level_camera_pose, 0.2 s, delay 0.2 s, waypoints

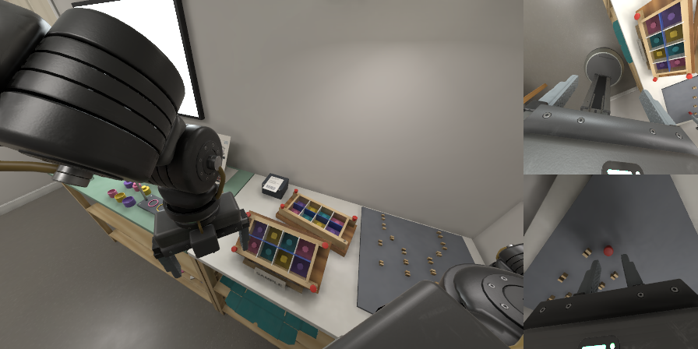R 637 624 200, 0 100 0, -84 0 -55, 38. L -90 307 164, 0 100 0, 91 0 40, 110. Base. Camera 1548, 0 60 80, 100 0 0
R659656300500600500416500445038 L477577291500600500591500540110 B500500500

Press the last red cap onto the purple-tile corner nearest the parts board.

R661660299500600500415500447038 L477577292500600500591500540110
